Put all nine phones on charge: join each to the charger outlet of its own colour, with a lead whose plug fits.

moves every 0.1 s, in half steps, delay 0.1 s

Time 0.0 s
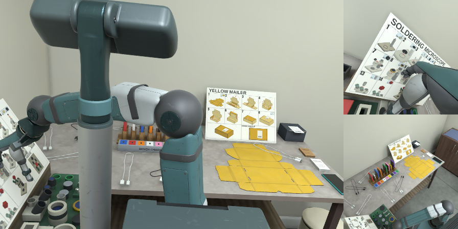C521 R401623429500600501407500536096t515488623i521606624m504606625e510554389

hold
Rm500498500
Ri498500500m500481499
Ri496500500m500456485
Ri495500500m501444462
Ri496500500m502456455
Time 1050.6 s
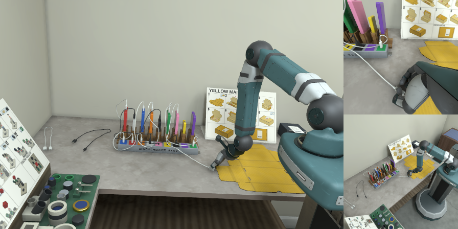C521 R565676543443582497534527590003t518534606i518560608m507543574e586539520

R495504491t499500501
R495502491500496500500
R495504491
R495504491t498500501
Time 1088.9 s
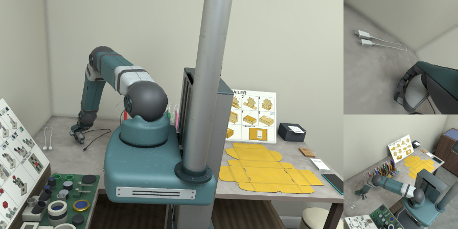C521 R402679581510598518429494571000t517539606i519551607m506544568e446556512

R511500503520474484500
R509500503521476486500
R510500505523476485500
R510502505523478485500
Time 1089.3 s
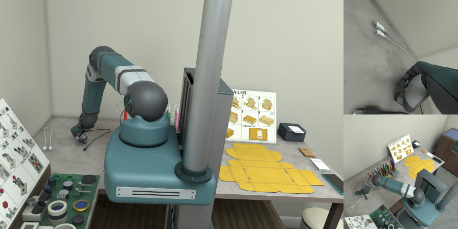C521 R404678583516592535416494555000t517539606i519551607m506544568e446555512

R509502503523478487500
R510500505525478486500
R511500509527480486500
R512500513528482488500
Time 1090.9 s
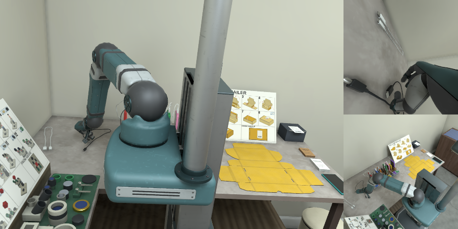C521 R409671588515582556412484545017t517524607i517570608m506543573e448552513

hold
R500500500499502502500
R503496503493510511500
R505492509487518519500
R505490511483522522500
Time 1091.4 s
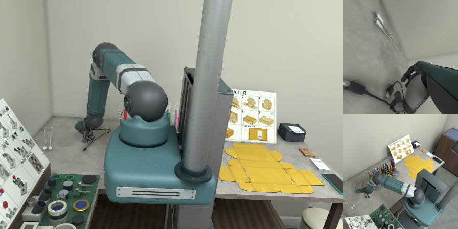C521 R409671588513583553415482549018t517524606i517570608m506543574e449552513

R507490510484522523500
R507490510484524523500
R507492510484524523500
R507492510484524523500
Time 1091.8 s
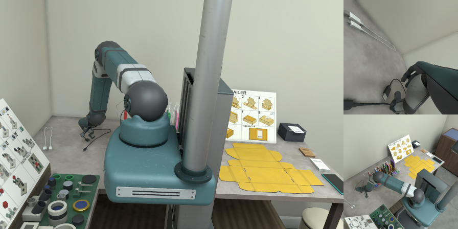C521 R410669590506591541428475565018t517524606i517570608m506543574e451551514

R507492510484524523500
R507492510484524523500
R507492510486524523500
R507492510486522523500
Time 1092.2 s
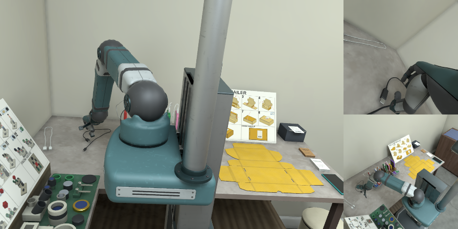C521 R412668592495596529447473580018t517524606i517570608m506543574e453550514

R507492510485524521500
R509492510486524523500
R509492510486524523500
R509492508486524523500
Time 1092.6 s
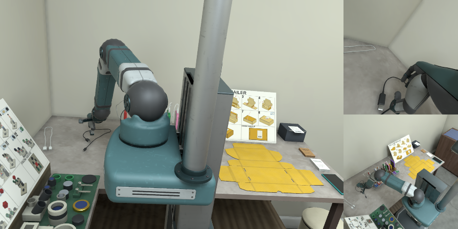C521 R413666594483596521467475591018t517524606i517570608m506543574e455549515

R507492508486524523500
R509494510486524523500
R509494510486524523500
R509494510486526523500
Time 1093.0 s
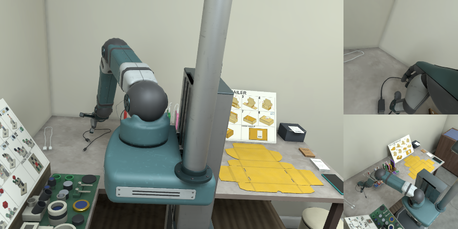C521 R414664595469594515489481598018t517524606i517570608m506543574e456548516

R509494508486526523500
R509494508488524522500
R509494508489522520500
R506496505493514512500
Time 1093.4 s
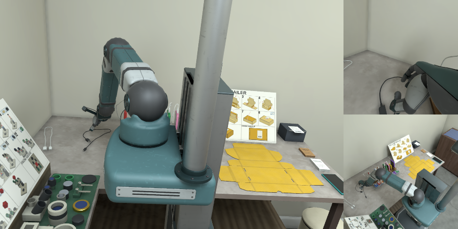C521 R415663597455589512510491599018t517524606i517570608m506543574e458548516

R502498501497506505500
hold
hold
R485530477502502508500
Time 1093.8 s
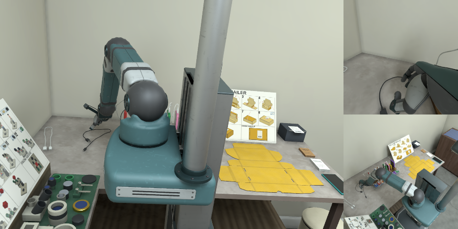C521 R415662598451586513517495598018t517524606i517570608m506543574e458547516

R470556455503504518500
R469558453504506520500
R477546465503504516500
R486536479
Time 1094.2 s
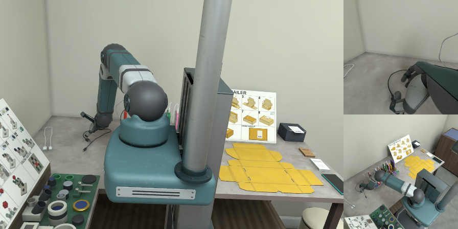C521 R411671591443581516521495598018t517524606i517570608m506543574e455554516

R493530492501500504500
R499522496
R500514500
hold
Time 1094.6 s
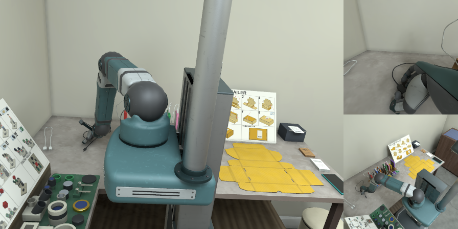C521 R408678588440578517522495598018t517524606i517570608m506543574e453561516

hold
Rt500505500i500495500
hold
Ri500495500
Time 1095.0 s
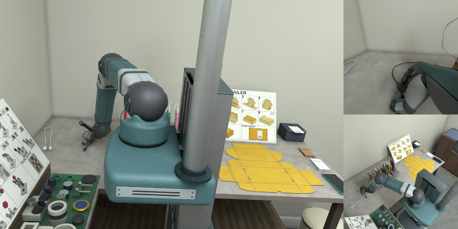C521 R408679588440578517522495598017t517524606i517570608m506543574e453562516

Ri500495500
Rt500501500i500495500
Rt501501500i501495500
Rt501503500i501495500
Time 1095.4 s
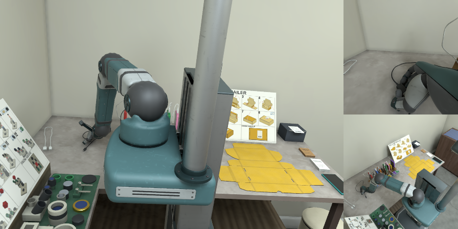C521 R408679588440578517522495598009t517529606i518563608m506543574e453562516

Rt500501500i500499499
Rt500505498i501494497m500500498
Rt500511494i502489493m500500497
Rt501516492i503485491m500500497
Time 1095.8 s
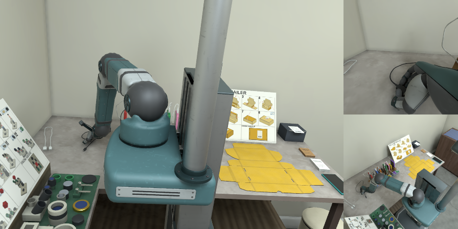C521 R409678588440578517522495598007t518530606i518561608m506543574e453562516

Rm500500497
Rt502516493i503485492m500500497
Rt502516492i502484491m500500497
Rt501512494i501487493m500500497
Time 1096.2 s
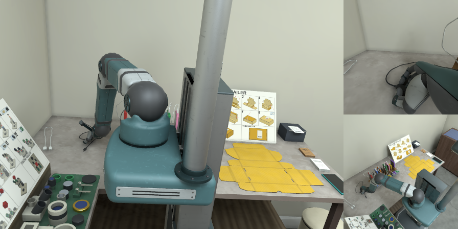C521 R409678588440578517522495598004t517532606i520559607m506543570e453562516

Rt501508496i502491496m500500497
R499502498499498498500i502491495m500500497
R497504497497492488500m500500497
R493504496496484478500t501507496m500500497
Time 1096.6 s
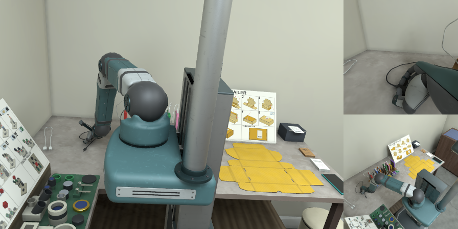C521 R409678588441579516520495598004t518533606i519559608m506543566e453561516

R491504497496480474500i501491496m500501498
R491504497498476471500m500501498
R490502495500474471500
R492502494500474473500
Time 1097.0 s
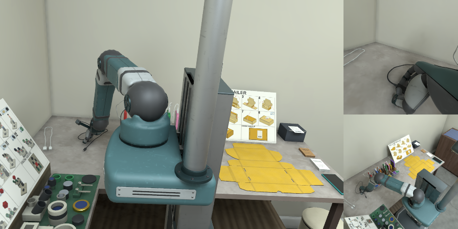C521 R408679587456590506504495600004t519533606i518559608m506544563e452559516

R492504494501474475500t499506497i501492497
R492504494503474474500m500501500
R492504494503472476500t499505497i501493496
R492504494505472476500
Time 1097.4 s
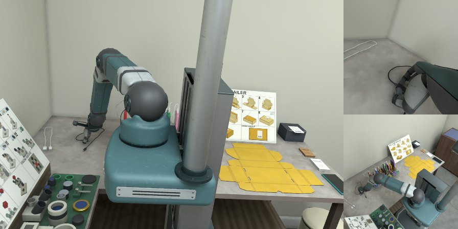C521 R407679586474596501483494598004t519533606i518559608m506545563e451557515

R493504496506470477500
R493502496508470477500i501493497
R494502495508470479500
R494502495509472481500
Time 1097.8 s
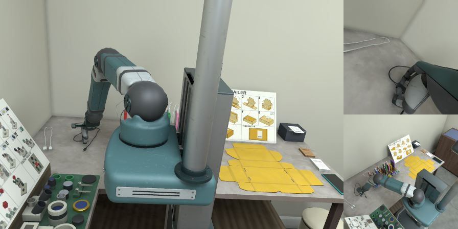C521 R406679585491600502461494592004t518533606i518560608m506545563e450557514

R493502498511472480500
R493500498513470480500
R495500497513470481500
R496502495513472481500
